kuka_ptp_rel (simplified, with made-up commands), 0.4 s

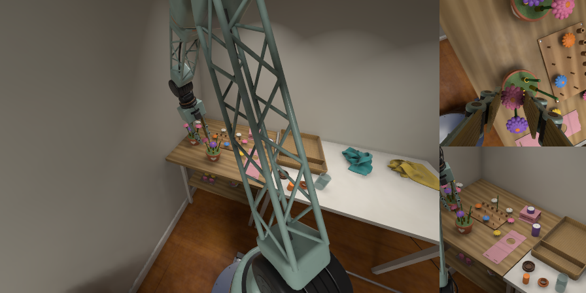R joints 0 34 106 -21 45 4, 754 -88 190, -5 -25 -97, 20 -95 24, 42. Torso joints 101. Base. Head -28 40. Camera 55 170 740, 68 -36 -64, -47 -88 0

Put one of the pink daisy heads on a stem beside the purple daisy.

PTP_REL {A1 0.98, A2 0.01, A3 0.33, A4 2.08, A5 -1.26, A6 -2.34}
GRIP(40.7)
